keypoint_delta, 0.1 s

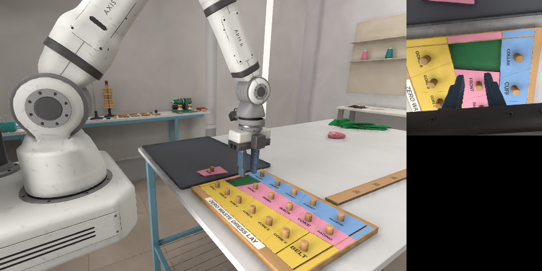R 127 257 586, 0 100 1, 88 0 48, 30. Base. Camera 318, 0 25 97, 100 0 0

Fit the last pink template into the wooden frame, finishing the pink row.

R467494538499500500499500500 B500500500
